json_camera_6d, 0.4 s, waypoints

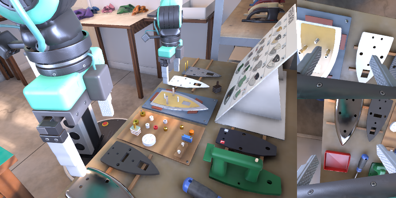R -85 55 305, 11 80 59, 17 -59 79, 110. L 89 -96 754, 10 81 58, 49 -55 68, 91. Base. Camera 1254, -11 -81 -58
{"right": {"position": [-0.085, 0.055, 0.305], "rotation": [-0.980, -0.014, 0.197, 0.166, -0.595, 0.786], "gripper": 0.110}, "left": {"position": [0.089, -0.096, 0.754], "rotation": [-0.868, -0.220, 0.446, 0.488, -0.550, 0.678], "gripper": 0.091}, "base": [0.000, 0.000, 0.000]}

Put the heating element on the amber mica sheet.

{"right": {"position": [-0.085, 0.055, 0.305], "rotation": [-0.980, -0.013, 0.198, 0.167, -0.594, 0.787], "gripper": 0.110}, "left": {"position": [0.180, -0.182, 0.865], "rotation": [-0.858, -0.228, 0.461, 0.504, -0.549, 0.666], "gripper": 0.091}, "base": [0.000, 0.000, 0.000]}
